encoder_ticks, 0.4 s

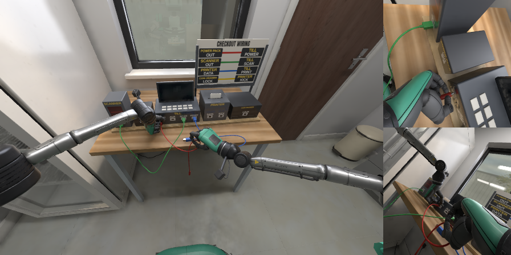R joints 62 58 -89 110 -79 -20 143, 525 -56 853, 53 51 -67, 48 47 74, 0, tips 17 38 107, 19 51 109, 7 45 64, -10 43 56, -22 42 51. L joints 76 31 -79 79 -130 64 -16, 674 89 844, 58 -60 -55, -7 -71 70, 1, tips 17 -34 106, 18 -56 109, 7 -45 63, -10 -43 56, -22 -41 51. Torso joints 227. Base. Head -6 34. Camera 150 -9 1283, 73 -8 -68, -10 -100 1
2752,2711,1034,3295,1144,1819,3672,0,17,38,107,19,51,109,7,45,64,-10,43,56,-22,42,51,2915,2402,1150,2952,565,2771,1868,1,17,-34,106,18,-56,109,7,-45,63,-10,-43,56,-22,-41,51,227,0,0,2048,1983,2440

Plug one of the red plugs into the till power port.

2752,2710,1034,3293,1142,1820,3675,0,18,45,104,20,46,105,7,45,64,-11,43,56,-21,42,52,2918,2397,1152,2940,568,2768,1859,0,20,-46,100,21,-43,100,7,-45,63,-10,-43,56,-22,-41,52,227,0,0,2048,1982,2440
